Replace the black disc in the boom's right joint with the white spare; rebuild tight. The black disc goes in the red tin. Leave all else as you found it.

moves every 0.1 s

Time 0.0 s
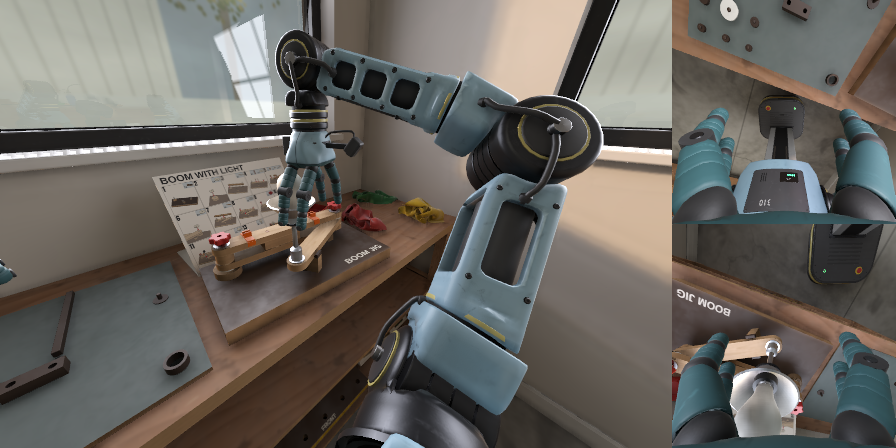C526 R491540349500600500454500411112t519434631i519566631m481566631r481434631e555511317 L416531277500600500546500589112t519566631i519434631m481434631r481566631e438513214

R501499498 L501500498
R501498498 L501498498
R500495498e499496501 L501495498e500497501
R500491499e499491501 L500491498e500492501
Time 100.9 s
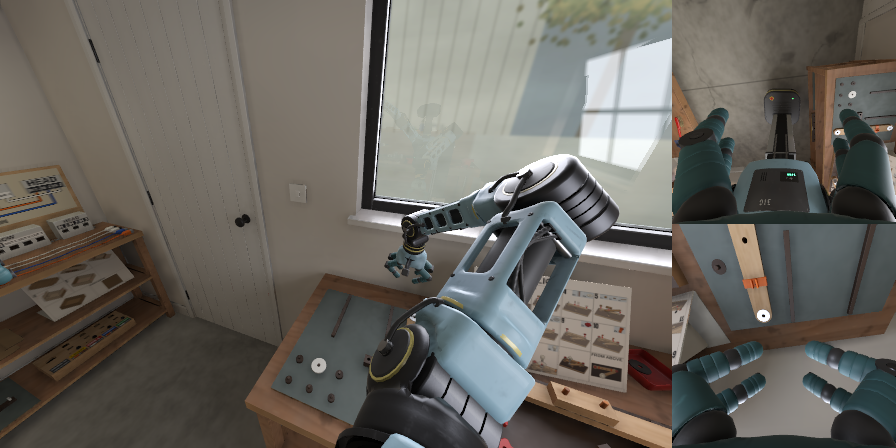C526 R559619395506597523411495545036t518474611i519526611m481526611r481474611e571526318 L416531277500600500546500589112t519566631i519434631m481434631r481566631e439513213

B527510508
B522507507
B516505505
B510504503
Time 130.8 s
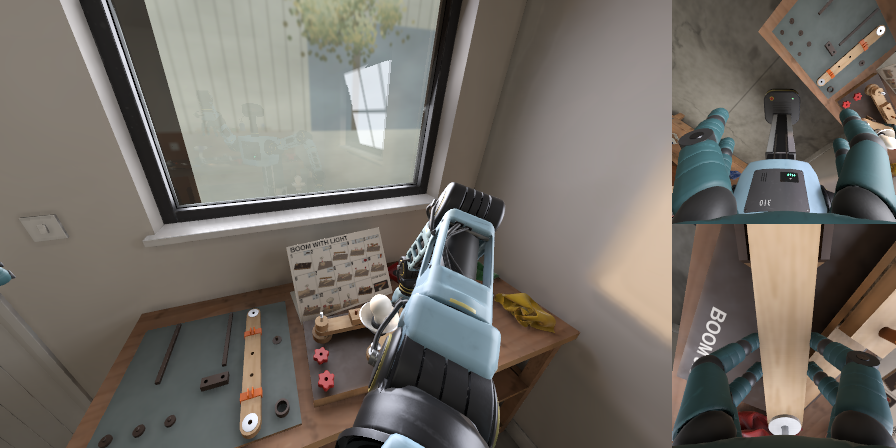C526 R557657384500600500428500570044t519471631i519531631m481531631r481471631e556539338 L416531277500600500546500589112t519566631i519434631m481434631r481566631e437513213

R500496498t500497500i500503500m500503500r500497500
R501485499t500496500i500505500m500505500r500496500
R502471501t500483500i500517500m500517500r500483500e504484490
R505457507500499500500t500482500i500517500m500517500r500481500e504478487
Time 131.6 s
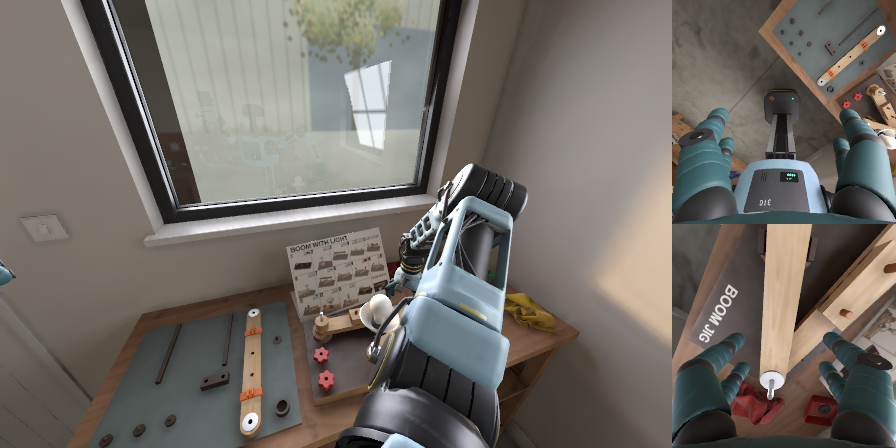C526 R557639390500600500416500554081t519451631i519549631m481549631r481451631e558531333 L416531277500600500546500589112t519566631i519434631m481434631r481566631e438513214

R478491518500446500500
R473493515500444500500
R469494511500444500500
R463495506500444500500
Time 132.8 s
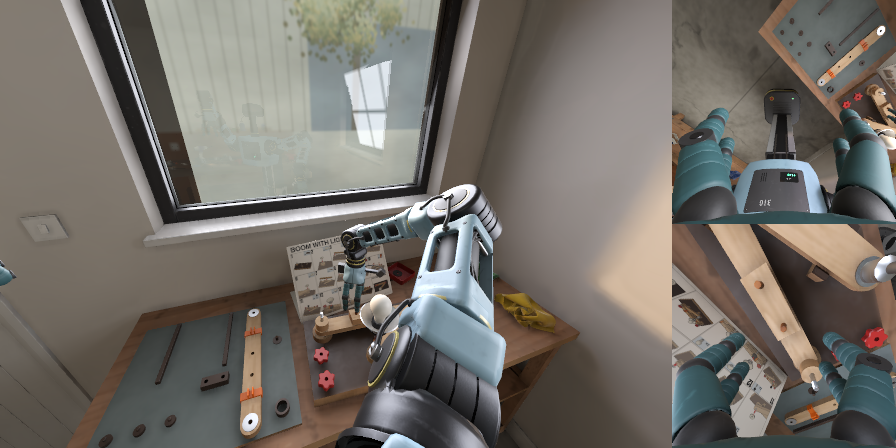C526 R514636390500600499483499401081t519452631i519549631m481549631r481451631e557542339 L416531277500600500546500589112t519566631i519434631m481434631r481566631e438513213

R447501484501447501500
R462500488501463501500
hold
R494499497500493500500
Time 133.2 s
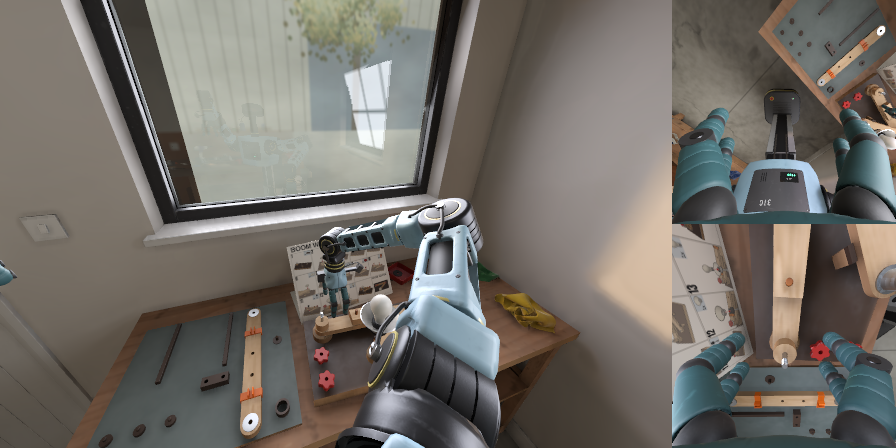C526 R500636386500600500531500405081t519452631i519549631m481549631r481451631e554548342 L416531277500600500546500589112t519566631i519434631m481434631r481566631e438513213

hold
hold
hold
R499499498 B499499500
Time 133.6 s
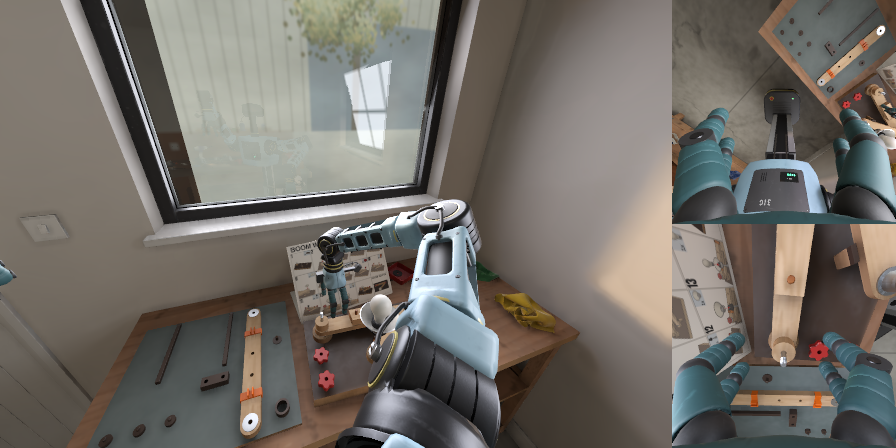C526 R500636386500600500533500405081t519452631i519549631m481549631r481451631e554549342 L416531277500600500546500589112t519566631i519434631m481434631r481566631e438513213

R496499497 B497497500
R493499496 B495495500
R492499496 B494494500
R492499496 B494494500
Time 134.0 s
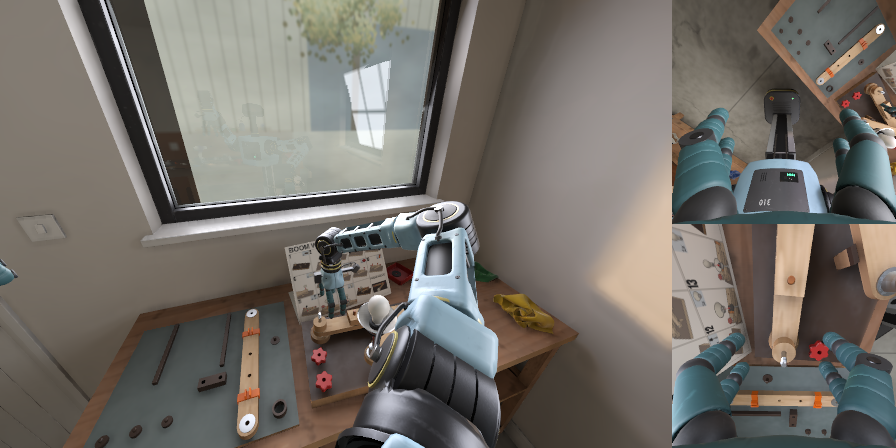C526 R498636386501600500532500405081t519452631i519549631m481549631r481451631e554550343 L416531277500600500546500589112t519566631i519434631m481434631r481566631e438513213

R494499496 B496496500
R496499497
hold
hold
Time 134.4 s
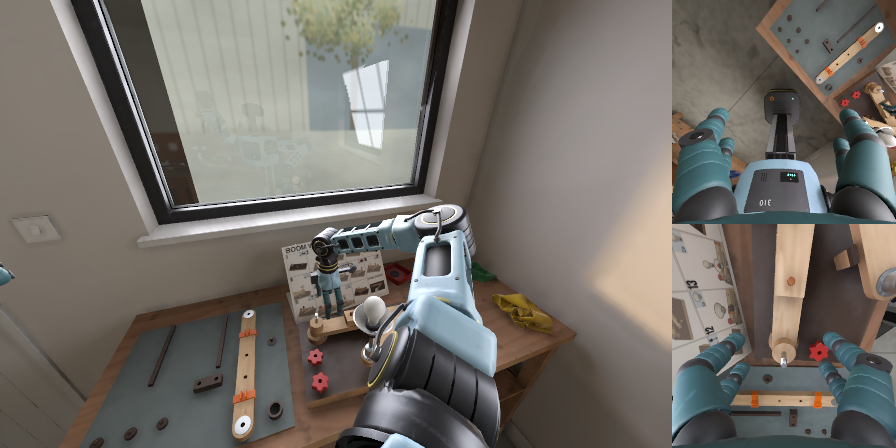C526 R495636385500600500532500405081t519452631i519549631m481549631r481451631e553552343 L415531277500600500546500589112t519566631i519434631m481434631r481566631e437513213

hold
hold
hold
hold
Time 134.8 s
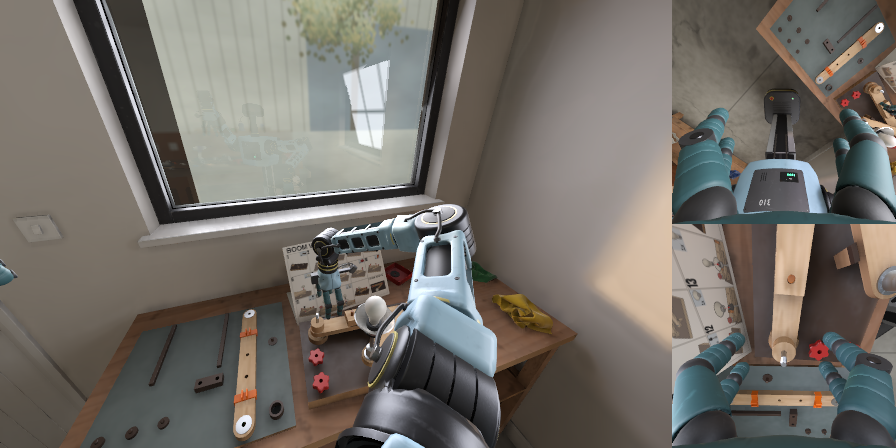C526 R496636385500600500532500405081t519452631i519549631m481549631r481451631e553552343 L416531277500600500546500589112t519566631i519434631m481434631r481566631e438513213

hold
hold
hold
R502499499
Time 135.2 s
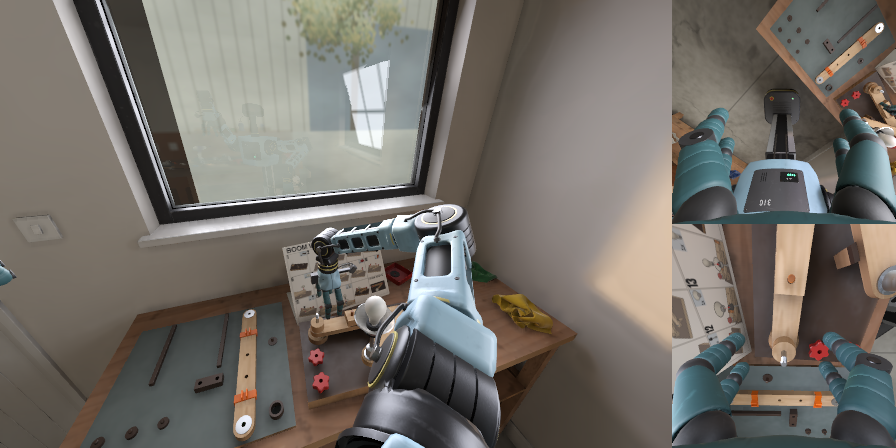C526 R496636385500600500532500405081t519452631i519549631m481549631r481451631e553552343 L416531277500600500546500589112t519566631i519434631m481434631r481566631e438513213

Re502506500
R503499499e505510499
Re506514499
R499499498
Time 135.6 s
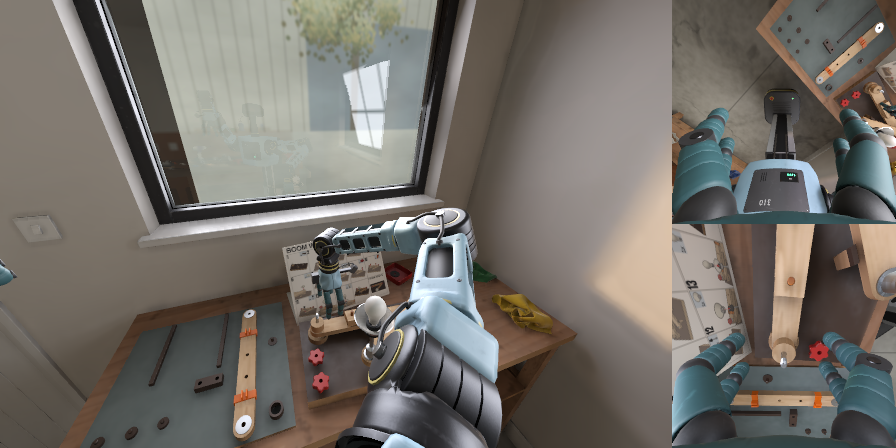C526 R496636385500600500532500405081t519452631i519549631m481549631r481451631e554554343 L416531277500600500546500589112t519566631i519434631m481434631r481566631e438513213

hold
hold
hold
hold
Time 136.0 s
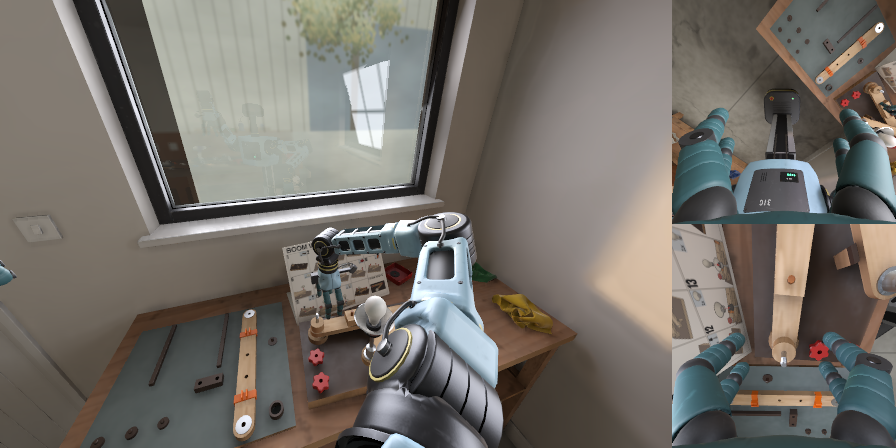C526 R496636385500600500532500405081t519452631i519549631m481549631r481451631e555555343 L416531277500600500546500589112t519566631i519434631m481434631r481566631e438513213

R478500492500484501500
R455502485500467501500
R435505479500455501500
R426507477501450500500e455547513
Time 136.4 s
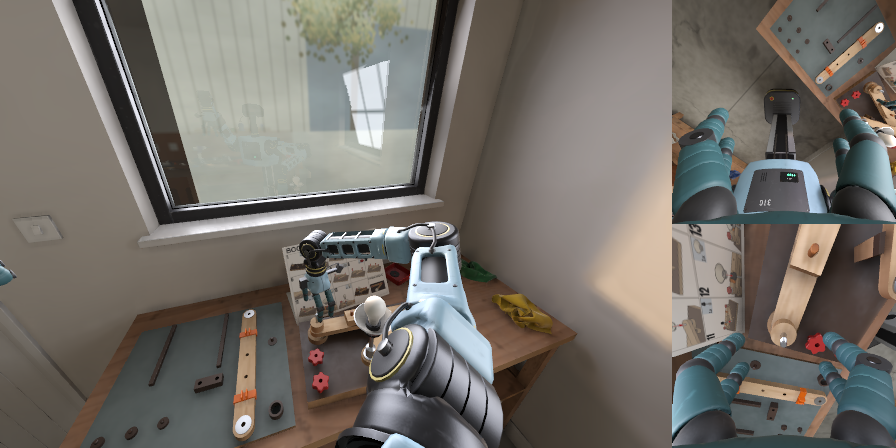C526 R484637382500600499558500419081t519452631i519549631m481549631r481451631e549563346 L416531277500600500546500589112t519566631i519434631m481434631r481566631e438513213

R423509474501449500500
R422508473501449501500
R422509472501448501500
R423510473501448501500
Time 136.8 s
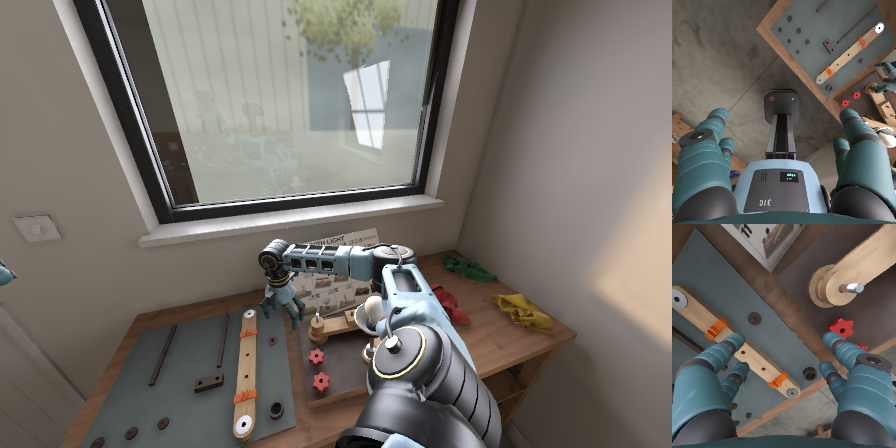C526 R462640375500600499591500459081t519452631i519549631m481549631r481451631e530578348 L416531277500600500546500589112t519566631i519434631m481434631r481566631e438513213

R427516474501447501500
R434524476501449501500
R449540481501463501500
R465553486501479501500
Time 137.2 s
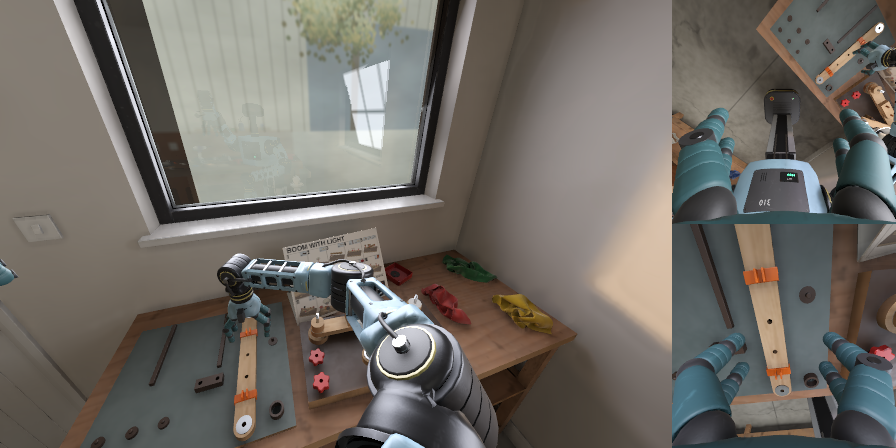C526 R436648366501600499597500522081t519452631i519549631m481549631r481451631e509585344 L416531277500600500546500589112t519566631i519434631m481434631r481566631e439513213

R481555492
R493547496
R500530499
hold
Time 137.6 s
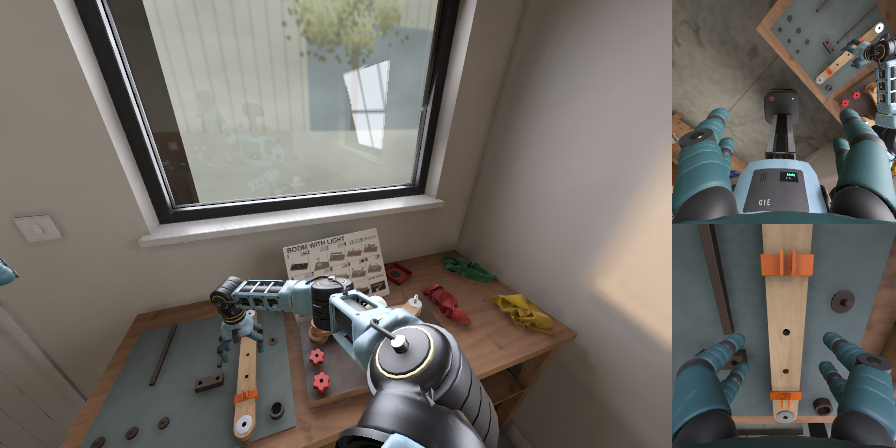C526 R430664364500600499596500530081t519452631i519549631m481549631r481451631e501591339 L416531277500600500546500589112t519566631i519434631m481434631r481566631e439512213

hold
R501501499
hold
hold
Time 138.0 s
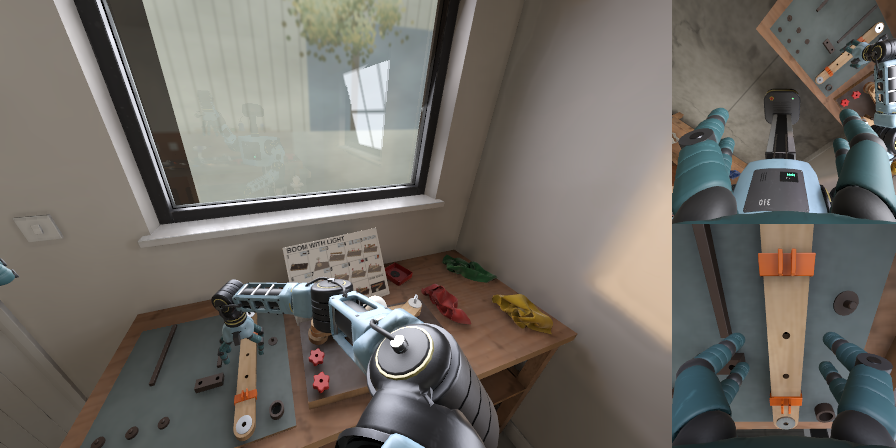C526 R430666364500600500596500529081t519452631i519549631m481549631r481451631e501591339 L416531277500600500546500589112t519566631i519434631m481434631r481566631e438513213

R501505499t500505500i500496500m500496500r500505500
R502511499
R502516499t500505500m500496500r500505500
R502516498501500500500t500505500i500496500m500496500r500505500
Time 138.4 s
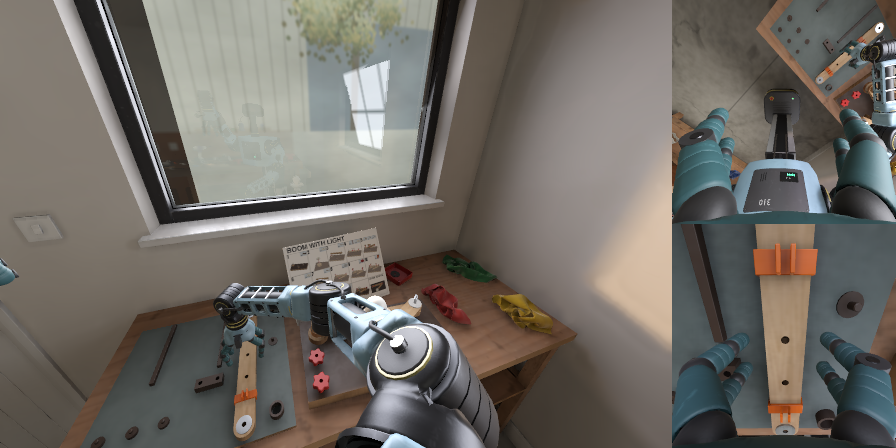C526 R431669365500600499596500529073t519456631i519546631m481546631r481455631e500592338 L416531277500600500546500589112t519566631i519434631m481434631r481566631e438513213

R501514498t500505500i500496500m500496500r500505500
R501512499t500505500i500496500m500496500r500505500
R501510499t500505500i500496500m500495500r500505500
R501509499t500505500i500496500r500505500
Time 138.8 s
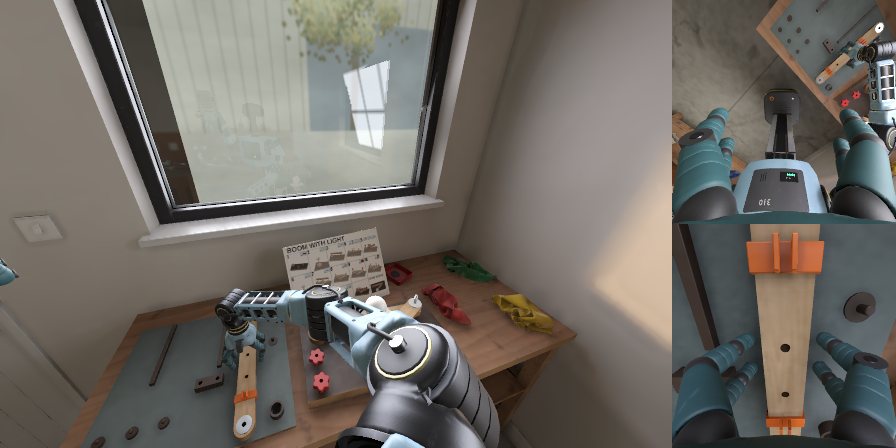C526 R431674365500600500596500529062t519463631i519541631m481540631r481461631e498594336 L416531277500600500546500589112t519566631i519434631m481434631r481566631e439513213

Rt500505500i500496500m500495500r500505500
Rt500505500i500496500m500495500r500505500
R501500498t500505500i500495500m500495500r500505500
Rt500505500i500495500m500495500r500505500
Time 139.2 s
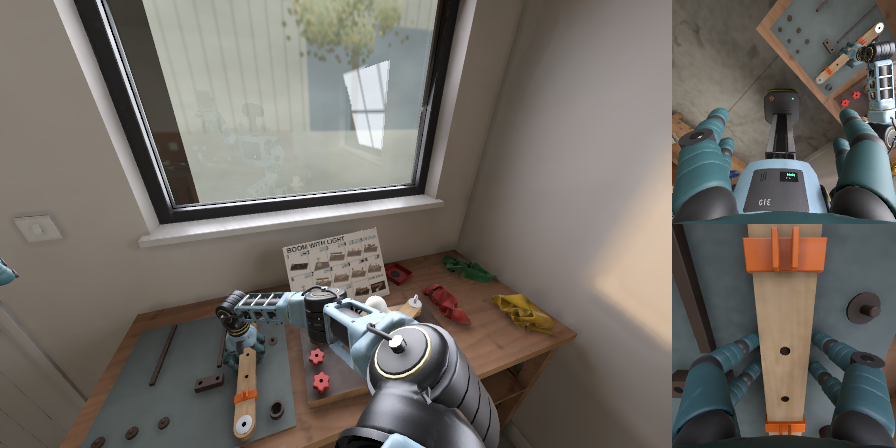C526 R431675364500600500596500529051t519469631i519536631m481535631r481467631e498595336 L416531277500600500546500589112t519566631i519434631m481434631r481566631e439513213

Rt500505500i500495500m500495500r500505500
R501499499t500499500i500495500m500495500r500505500
Rt500499500i500495500m500499500r500505500
Rt500507498i500491498m500491498r500509498
Rt500520494i500471491m500471491r500528490
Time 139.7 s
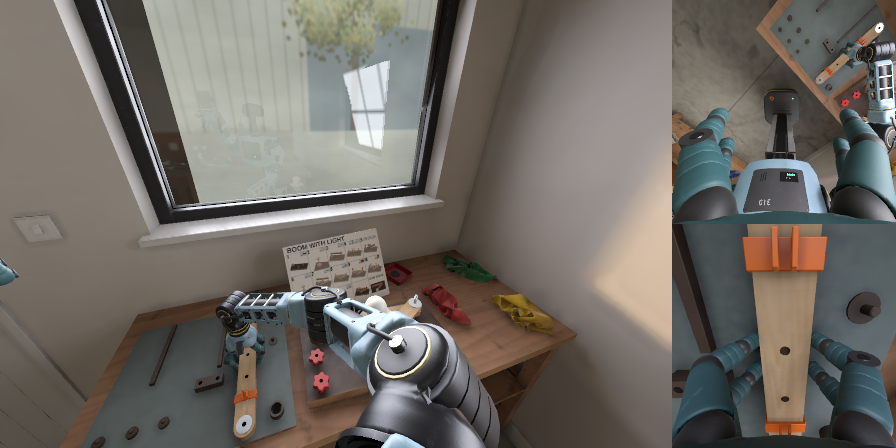C526 R431676365500600500596500529047t519470631i519533631m481533631r481470631e498595336 L416531277500600500546500589112t519566631i519434631m481434631r481566631e438513213

Rt500531488i500456480m500456480r500544478
Rt500533486i500452475m500452475r500547474
Rt500532487r500546475
hold
hold
hold
hold
R501498499
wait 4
R501495499
R501492498
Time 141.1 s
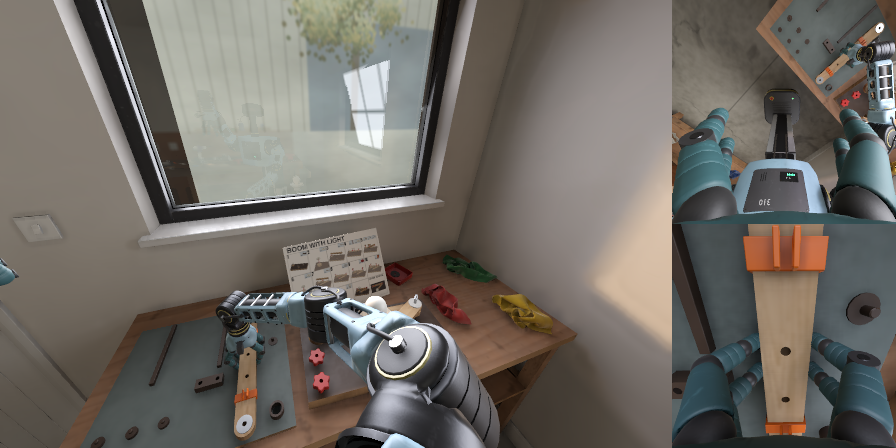C526 R431676365500600500596500529043t519472630i519531631m481531631r481472631e498595336 L416531277500600500546500589112t519566631i519434631m481434631r481566631e439512213

R501486498
R501481498
R501476498
R501472498
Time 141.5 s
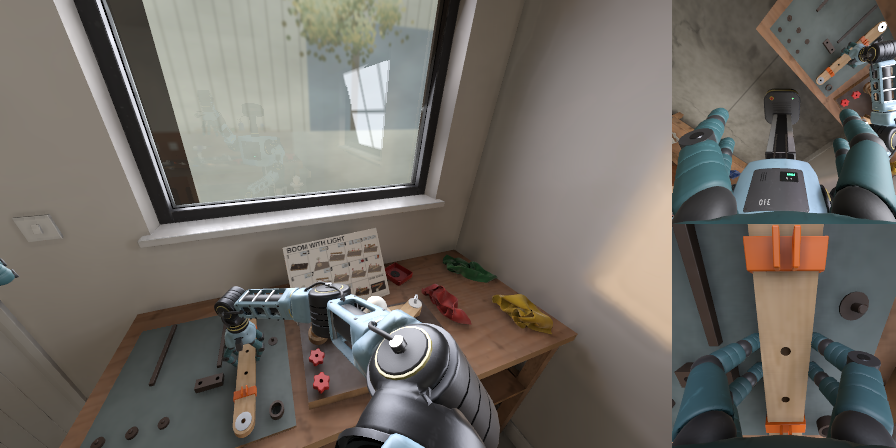C526 R431671364500600500596500529043t519472630i519531631m481531631r481472631e500593338 L416531277500600500546500589112t519566631i519434631m481434631r481566631e439512213

R501470498
R501470499
R501471498
R503471498
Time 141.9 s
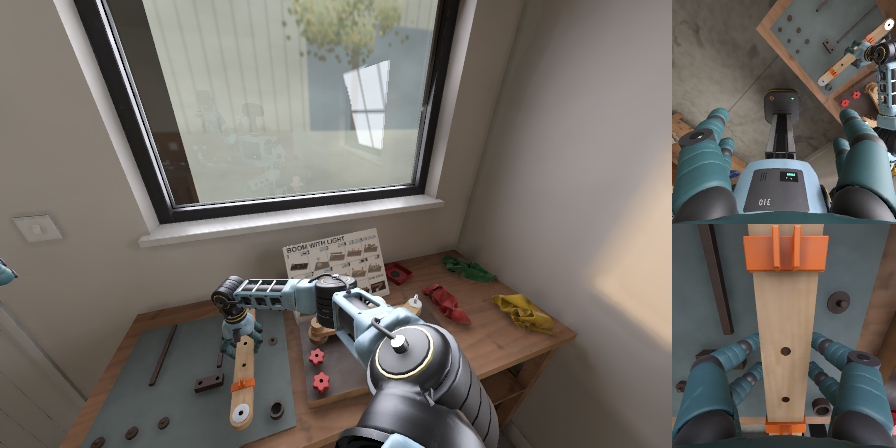C526 R431661365500600501596500529043t519472630i519531631m481531631r481472631e503590340 L416531277500600500546500589112t519566631i519434631m481434631r481566631e439512213

R504472497500501500500
R507473497500502499500
R510476496500504499500
R514479495500506500500
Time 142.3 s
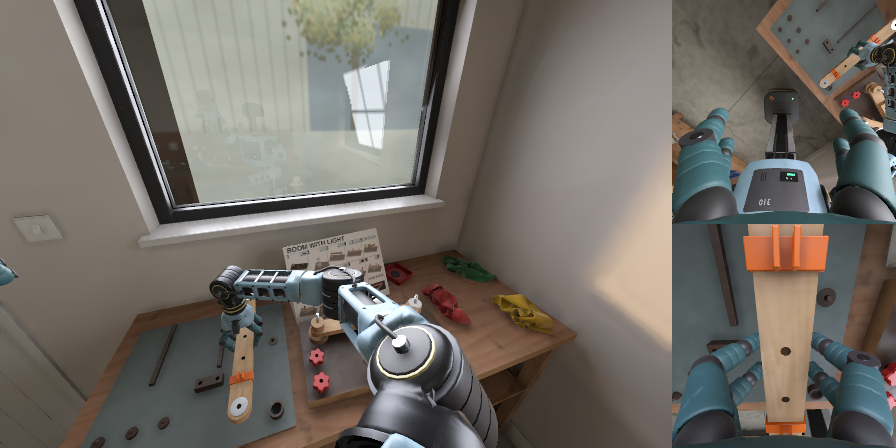C526 R433653364500600501596500527043t519472630i519531631m481531631r481472631e507587343 L416531277500600500546500589112t519566631i519434631m481434631r481566631e439512213

R517483494500507500500
R519487493499507500500
R520489493499508500500
R522490494499508500500
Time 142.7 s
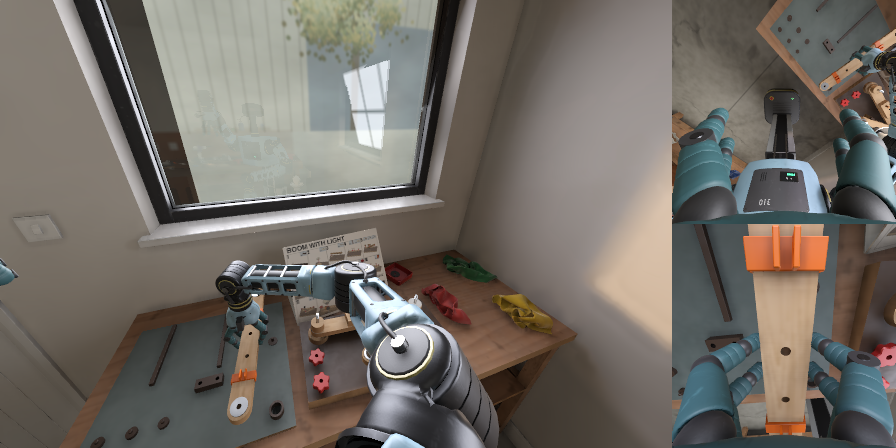C526 R439648362499600501598500519043t519472630i519531631m481531631r481472631e514585345 L416531277500600500546500589112t519566631i519434631m481434631r481566631e438512213

R523491494500508499500
R523491494500508499500
R524491495500509499500
R524491496500509500500
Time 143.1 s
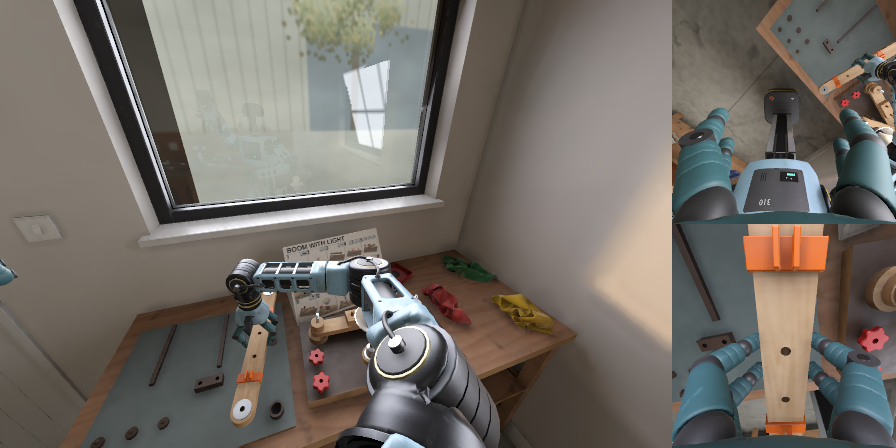C526 R446645361500600501600500509043t519472630i519531631m481531631r481472631e522583347 L416531277500600500546500589112t519566631i519434631m481434631r481566631e438512213

R524491497499509500500
R525492497499509500500
R524491499500509500500
R524492499500509500500
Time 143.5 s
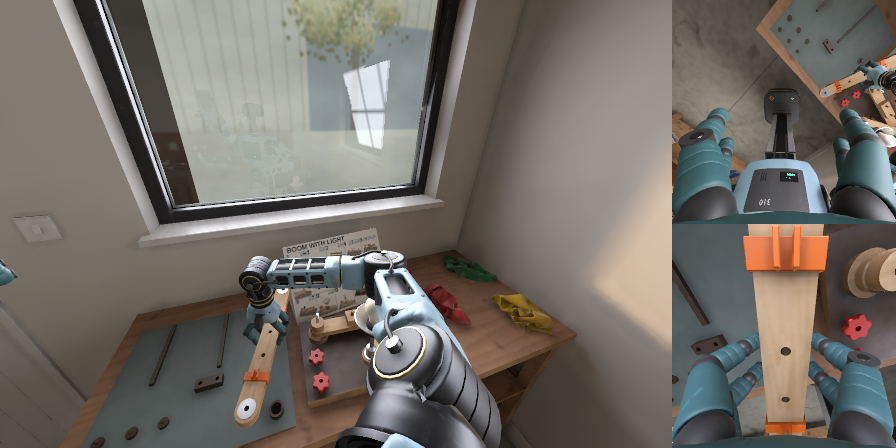C526 R454643360500600500600500498043t519472630i519531631m481531631r481472631e530579348 L416531277500600500546500589112t519566631i519434631m481434631r481566631e438513213

R524492501500508499500
R524492501500508499500
R524492503500509500500
R524492504500509500500
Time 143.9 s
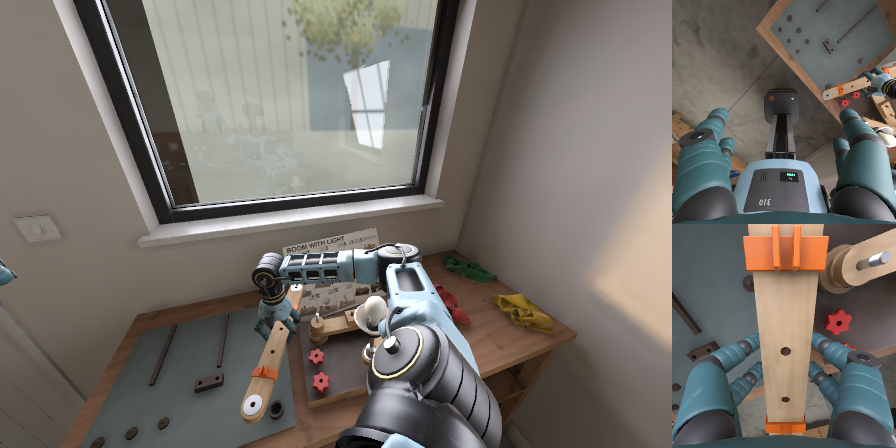C526 R462641361500600501599500488043t519472630i519531631m481531631r481472631e537574348 L416531277500600500546500589112t519566631i519434631m481434631r481566631e438513213

R525493505499509500500
R525493506499509500500
R525493507500510500500
R525494509500510499500
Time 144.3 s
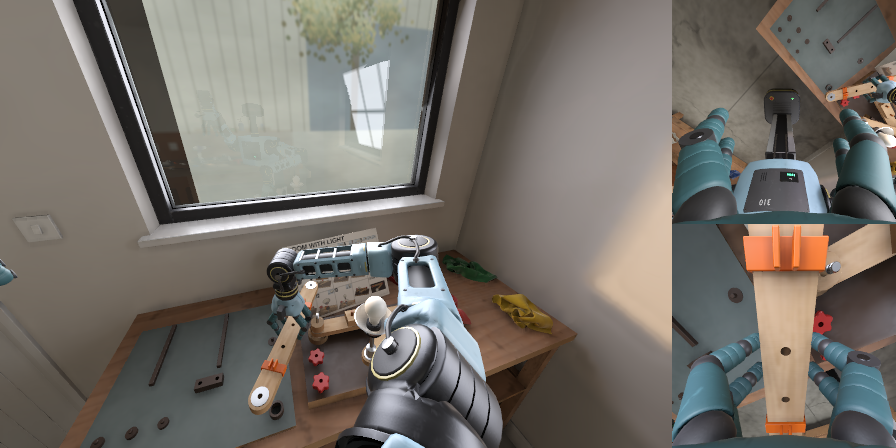C526 R470639364499600500597501478043t519472630i519531631m481531631r481472631e544569347 L416531277500600500546500589112t519566631i519434631m481434631r481566631e438513213

R526494510500510499500
R526495511500511500500
R527495512500511500500
R527495512500511500500
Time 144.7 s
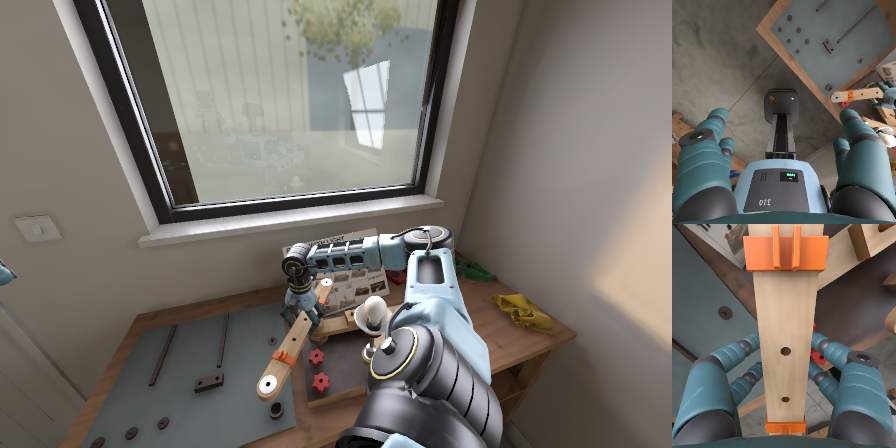C526 R479638368500600500594500465043t519472630i519531631m481531631r481472631e550563345 L416531277500600500546500589112t519566631i519434631m481434631r481566631e438513213

R528496513500511499500
R529496513500512499500
R529497513500512500500
R530497513500512500500
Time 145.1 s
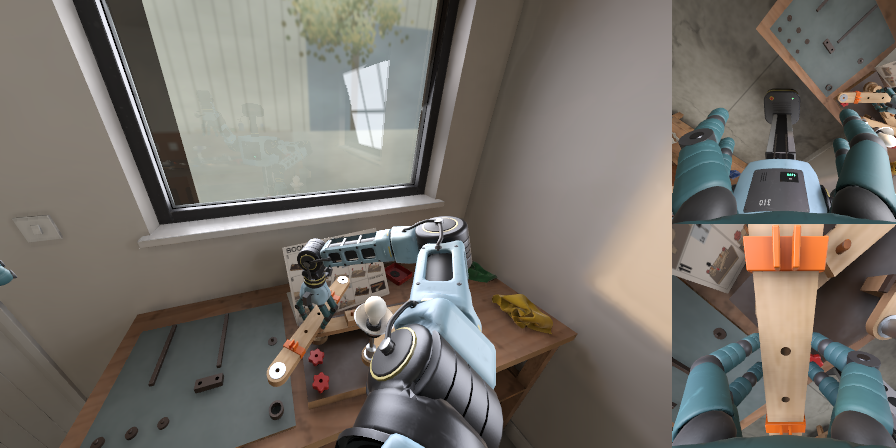C526 R488637373500600500588500453043t519472630i519531631m481531631r481472631e555557343 L416531277500600500546500589112t519566631i519434631m481434631r481566631e438513213

R530497513500513500500
R531497512500513500500
R532498512501513499500t500531488
R532498511501513499500
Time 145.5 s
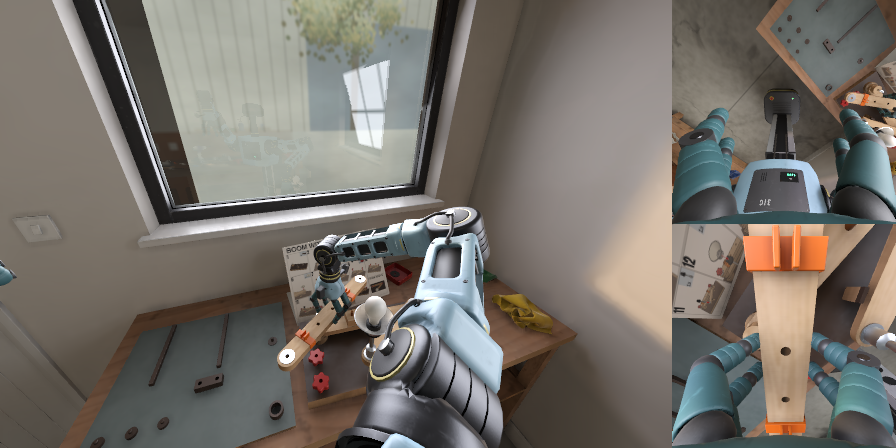C526 R498637377500600500580500440043t519472630i519531631m481531631r481472631e558551340 L416531277500600500546500589112t519566631i519434631m481434631r481566631e438513213

R532498510500513500500
R533498509500513500500
R533498507500513500500
R533498506500514500500
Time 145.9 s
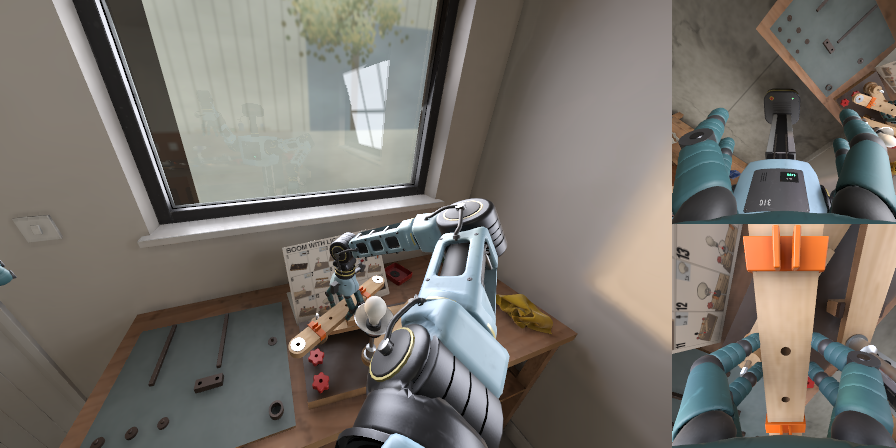C526 R509637381500600500570500429043t519472630i519531631m481531631r481472631e561546337 L416531277500600500546500589112t519566631i519434631m481434631r481566631e438513213

R532498505500514500500
R532498504501514499500
R531498503501513499500
R530498502500513500500
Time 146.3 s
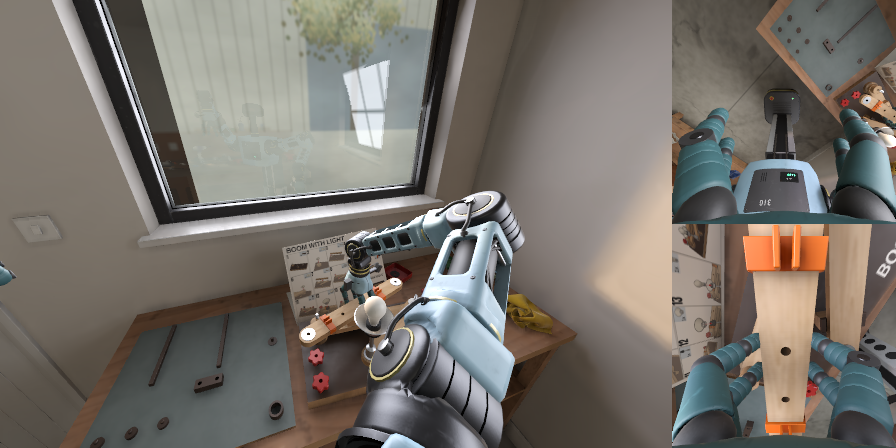C526 R518637383500600500559500419043t519472630i519531631m481531631r481472631e564542334 L416531277500600500546500589112t519566631i519434631m481434631r481566631e438513213

R530498501500513500500
R528498501500513500500e507497493
R524498500500512499500
R519498500500509500500
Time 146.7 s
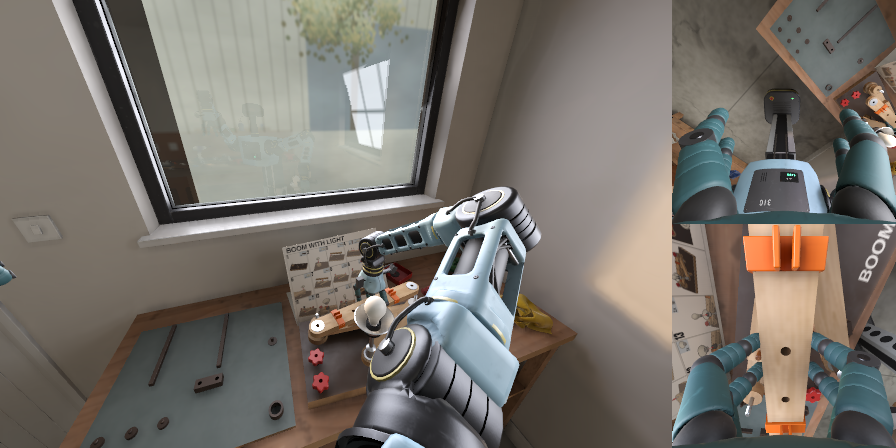C526 R529637384500600500545500411043t519472630i519531631m481531631r481472631e566540331 L416531277500600500546500589112t519566631i519434631m481434631r481566631e438513213

R512498499
hold
hold
hold
hold
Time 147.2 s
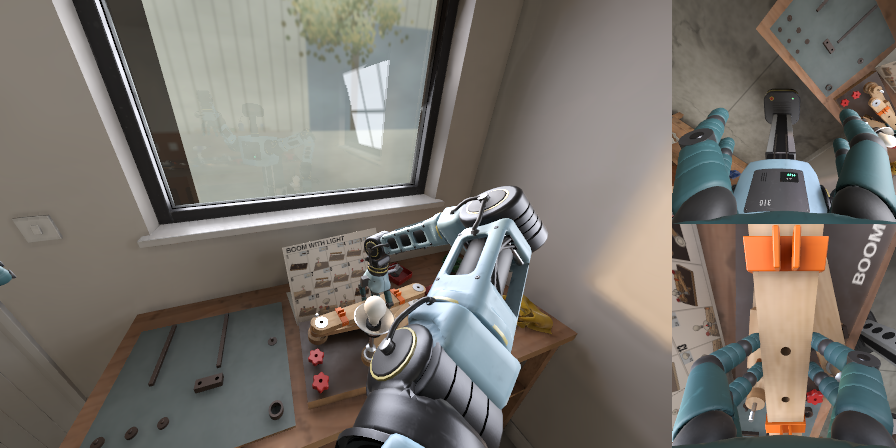C526 R532637384500600500541500409043t519472630i519531631m481531631r481472631e567539330 L416531277500600500546500589112t519566631i519434631m481434631r481566631e438513213

hold
hold
hold
R500499498
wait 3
R500499503500503500500
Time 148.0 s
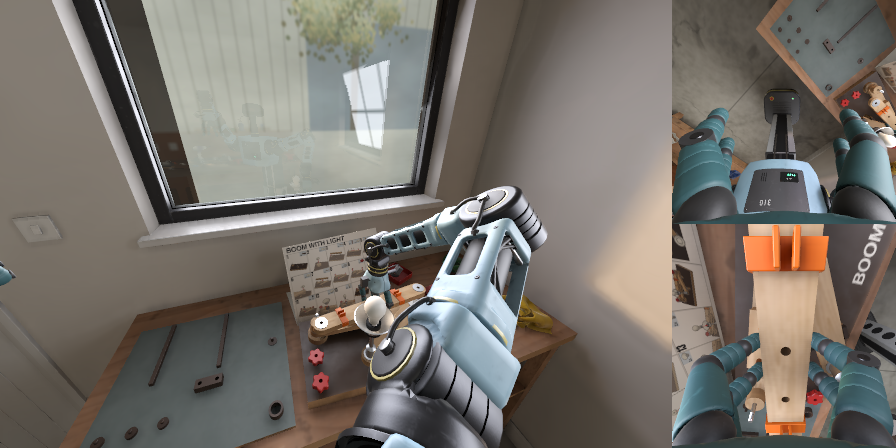C526 R532638384500600500541500409043t519472630i519531631m481531631r481472631e567539330 L416531277500600500546500589112t519566631i519434631m481434631r481566631e438513213

R498500508500506500500
R496501515500510500500
R495502519501512500500 L501500498
R495502519501511500500
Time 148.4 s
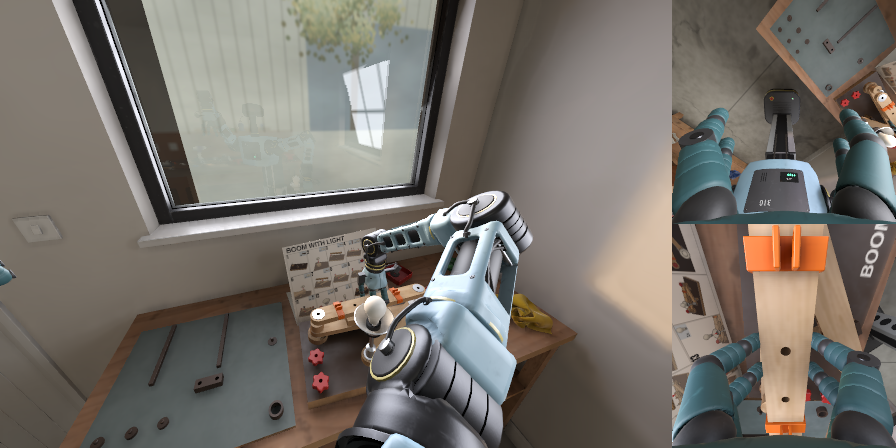C526 R530639390500600500530500405043t519472630i519531631m481531631r481472631e565542333 L416531277500600500546500589112t519566631i519434631m481434631r481566631e438513213

R497502515501509500500
R499504509501506500500
R499506503
R500508500
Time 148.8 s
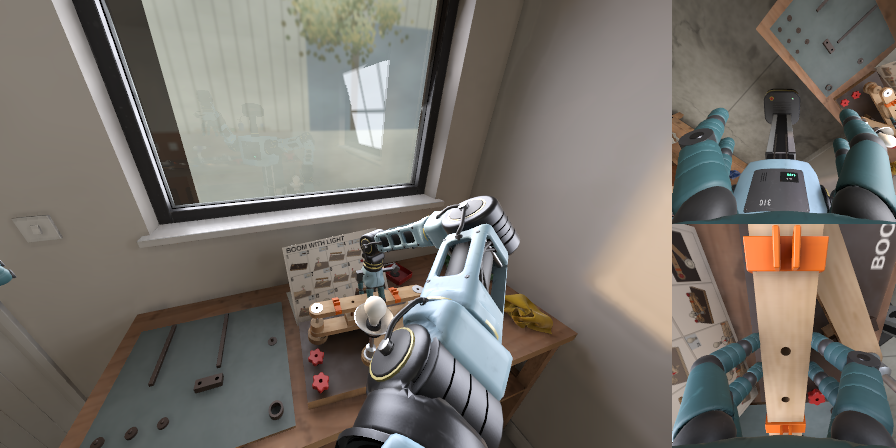C526 R530641393500600500524500403043t519472630i519531631m481531631r481472631e563545336 L416531277500600500546500589112t519566631i519434631m481434631r481566631e438513213

R500509499
hold
R501502498
R501502498
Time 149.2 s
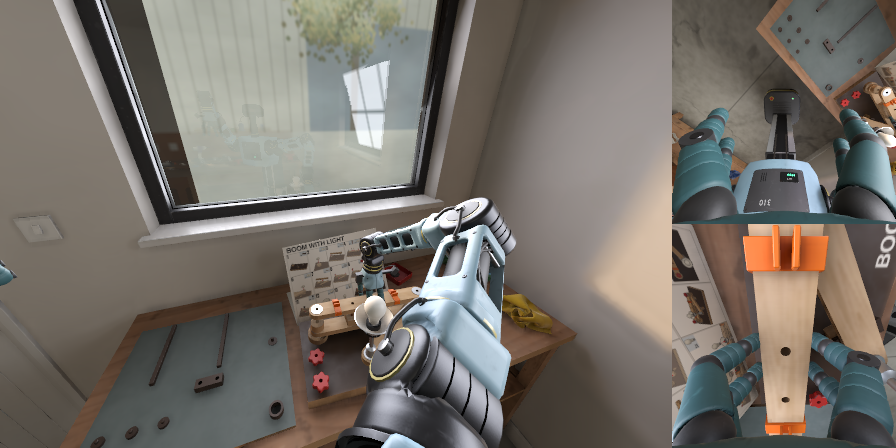C526 R530643394500600501524501403043t519472630i519531631m481531631r481472631e563546337 L416531277500600500546500589112t519566631i519434631m481434631r481566631e438513214

hold
hold
hold
R501503498
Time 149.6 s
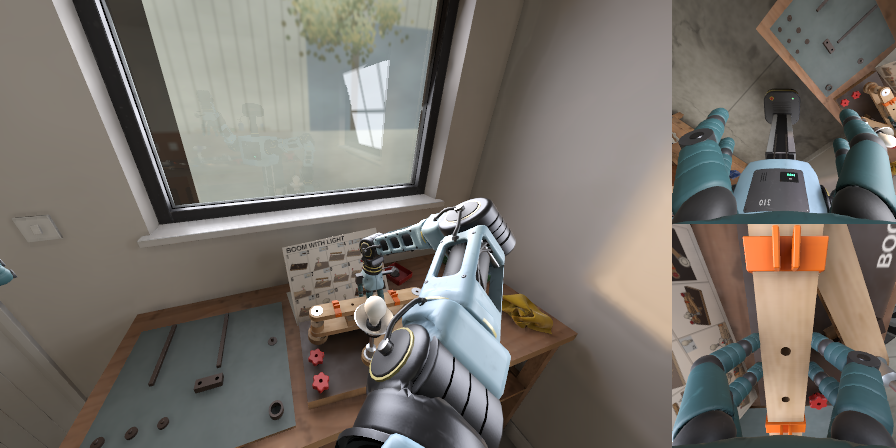C526 R530644393500600500524500403043t519472630i519531631m481531631r481472631e562546336 L416531277500600500546500589112t519566631i519434631m481434631r481566631e438513213

R501510498
R501515499
R501516499
R501513499500500500500
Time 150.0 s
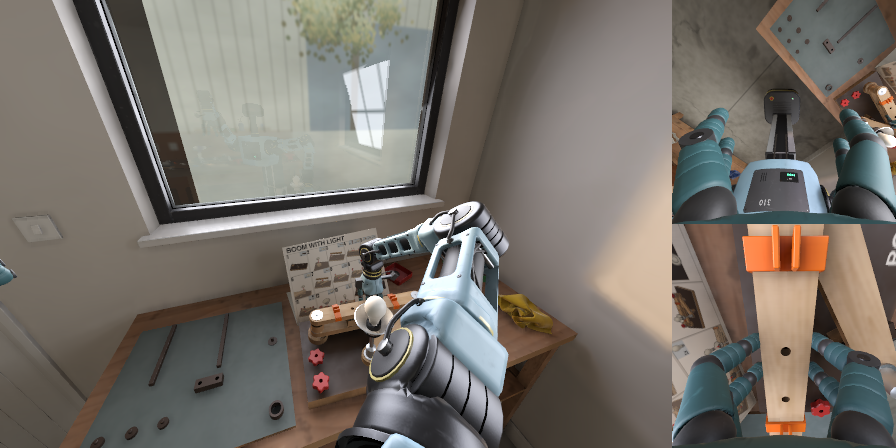C526 R530649393500600500524500403043t519472630i519531631m481531631r481472631e561549338 L416531277500600500546500589112t519566631i519434631m481434631r481566631e438513213

R501509498
R501505499
Rt500530489i500452474
hold
hold
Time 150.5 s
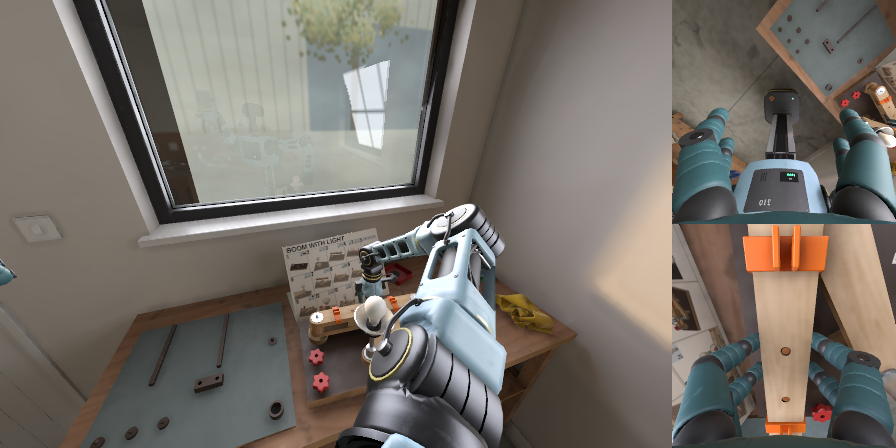C526 R530651393500600500524500403043t519472630i519531631m481531631r481472631e561550339 L416531277500600500546500589112t519566631i519434631m481434631r481566631e438513213

hold
R501500499t500523493i500462484m500462484r500536484
Rt500508498i500486497m500486497r500513497
Rt500499500i500501500m500501500r500499500
R501497498t500497500i500503500m500503500r500497500
